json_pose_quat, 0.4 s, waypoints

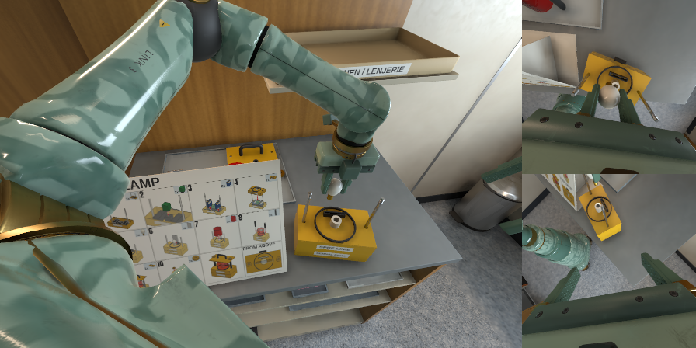R 572 -122 289, -16 47 -87, 95 31 0, 110. L 485 140 208, 1 2 -100, 65 -76 -1, 32. Base. Head 39 46. Camera 106 50 617, 54 44 -72, 63 -78 0
{"right": {"position": [0.572, -0.122, 0.289], "rotation": [0.209, -0.568, -0.781, -0.151], "gripper": 0.110}, "left": {"position": [0.485, 0.140, 0.208], "rotation": [0.008, -0.938, -0.347, -0.010], "gripper": 0.032}, "base": [0.000, 0.000, 0.000], "head": [0.680, 0.802]}

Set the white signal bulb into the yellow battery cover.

{"left": {"position": [0.482, 0.107, 0.167], "rotation": [0.003, -0.913, -0.407, -0.002], "gripper": 0.029}, "head": [0.678, 0.802]}
